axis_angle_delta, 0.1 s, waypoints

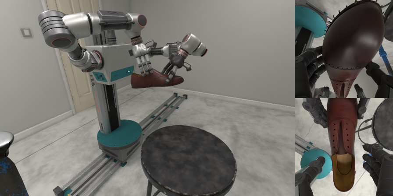R 449 -155 925, 23 14 -96, 61 -79 3, 81, tips 0 -50 145, 23 49 147, 0 48 147, -23 50 147. L 537 -89 871, -42 -40 -82, 59 -80 8, 81, tips 0 52 145, 23 -46 146, 0 -47 146, -23 -45 147. Camera 891 -816 1099, -51 76 -39, 84 54 -4

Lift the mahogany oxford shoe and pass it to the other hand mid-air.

right position: -2.6 -3.5 5.2; rotation: -0.25 0.37 -0.90 0.5; gripper: 12.2; thumb: 0.0 -2.2 0.0; index: 0.0 1.9 0.0; middle: 0.0 2.1 0.0; ring: 0.0 2.1 0.0
left position: 0.0 0.0 0.1; rotation: -0.69 0.57 0.45 0.2; gripper: 6.5; thumb: 0.0 -3.2 -0.4; index: 0.0 1.9 -0.2; middle: 0.0 2.0 -0.2; ring: 0.0 1.8 -0.2
